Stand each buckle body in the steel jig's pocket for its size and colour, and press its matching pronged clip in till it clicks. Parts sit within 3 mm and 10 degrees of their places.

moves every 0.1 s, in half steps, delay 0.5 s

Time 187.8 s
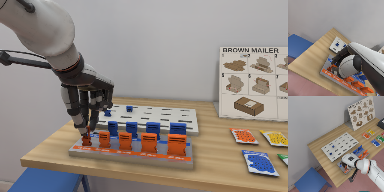C517 R462561374500600504518496598006t521552677i534579678m509578678r485561579l469560572e418454256

R500504500t502521493i498491497m499490495r500500501l501499501
R500510500t503530489i497486495m498485493
R500512498t504530488
R500510498t504530488i497485494m499484492r500501499
R502510500l500501499
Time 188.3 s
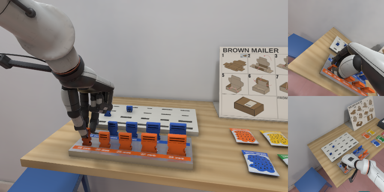C517 R462562375500600504518496598006t521552677i534579678m509578678r485561579l469560572e418454257

R502514500
R500520498
R498524496
R500524498
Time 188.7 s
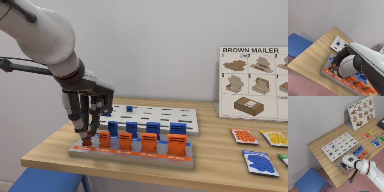C517 R462564374500600504518496598004t521553676i534579678m508578678r486561580l469559573e419454258

hold
hold
R498522496
Rt502523492i497489496m499488495
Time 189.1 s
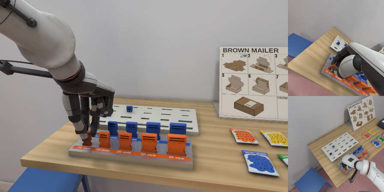C517 R462565375500600504518496598004t521553676i534578678m509578678r486561580l468560572e419453259

R498514496t501508498i499496499m500496499
R498506498t500499500i500501500m500501500
R500504498t500499500i500501500
R500500498t500499500i500502500m500502500
